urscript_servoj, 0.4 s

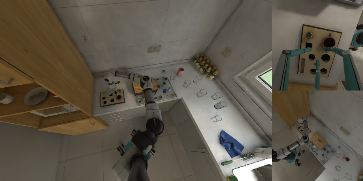R joints 85 46 -87 73 -93 87 80, 621 -267 107, -1 1 -100, -59 80 1, 52, tips 0 -32 199, 28 16 200, -28 16 200. Torso joints 364. Base. Head -46 59. Camera 52 -58 1074, 36 -37 -86, -72 -70 0
servoj([1.4891, 0.7983, -1.5210, 1.2684, -1.6314, 1.5231, 1.4041])
rq_move(179)
set_thumb([0.000, -0.032, 0.199])
set_index([0.028, 0.016, 0.200])
set_middle([-0.028, 0.016, 0.200])
set_torso([0.364])
set_base([0.000, 0.000, 0.0000])
set_head([-0.7991, 1.0263])

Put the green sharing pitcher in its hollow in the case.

servoj([1.5117, 0.8472, -1.5119, 1.3101, -1.6198, 1.5524, 1.4050])
rq_move(162)
set_thumb([0.000, -0.038, 0.199])
set_index([0.034, 0.019, 0.200])
set_middle([-0.034, 0.019, 0.200])
